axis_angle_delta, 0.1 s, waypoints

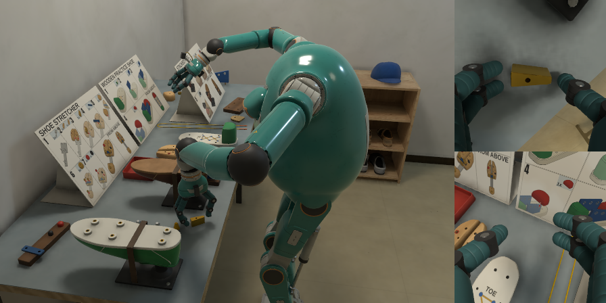R 522 -262 220, 67 38 -64, 49 -87 0, 47, tips 0 -33 145, 12 32 147, -12 32 146. L 291 336 31, -6 -3 -100, -84 -54 7, 57, tips 0 38 146, 12 -36 146, -12 -36 147. Base. Camera 12 1361 834, 15 -86 -48, -98 -17 0

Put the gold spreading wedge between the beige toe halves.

right position: 0.0 0.0 0.1; gripper: 4.8; thumb: 0.0 0.0 0.0; index: 0.0 0.1 0.0; middle: 0.0 0.0 0.0
left position: -0.1 -0.1 -0.5; rotation: -0.60 -0.41 0.69 0.8; gripper: 5.7; thumb: 0.0 0.0 0.0; index: 0.0 0.0 0.0; middle: 0.0 0.0 0.0
base: 0.0 0.0 0.0
